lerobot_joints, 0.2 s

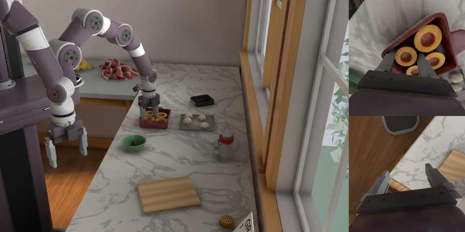R joints -36 32 10 114 0 24 36, 349 22 220, 0 0 -100, 0 100 0, 94. L joints 94 50 54 47 0 28 -100, 30 620 35, 0 1 -100, 10 99 1, 60. Torso joints 785. Base. Camera 1293 -439 854, -64 63 -44, 69 72 1
{"right_j1.pos": -35.9, "right_j2.pos": 32.0, "right_j3.pos": 10.0, "right_j4.pos": 114.4, "right_j5.pos": 0.1, "right_j6.pos": 23.7, "right_j7.pos": 35.8, "right_grip.pos": 100, "left_j1.pos": 94.0, "left_j2.pos": 49.5, "left_j3.pos": 54.3, "left_j4.pos": 47.2, "left_j5.pos": 0.2, "left_j6.pos": 28.3, "left_j7.pos": -100.1, "left_grip.pos": 64, "t1.pos": 785.0, "forward.pos": 0.0, "left.pos": 0.0, "turn_left.pos": 0.0}

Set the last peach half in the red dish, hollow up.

{"right_j1.pos": -35.9, "right_j2.pos": 32.0, "right_j3.pos": 10.0, "right_j4.pos": 114.3, "right_j5.pos": 0.1, "right_j6.pos": 23.7, "right_j7.pos": 35.8, "right_grip.pos": 100, "left_j1.pos": 93.9, "left_j2.pos": 49.5, "left_j3.pos": 54.5, "left_j4.pos": 47.3, "left_j5.pos": 0.2, "left_j6.pos": 28.1, "left_j7.pos": -99.9, "left_grip.pos": 64, "t1.pos": 784.9, "forward.pos": 0.0, "left.pos": 0.0, "turn_left.pos": 0.0}
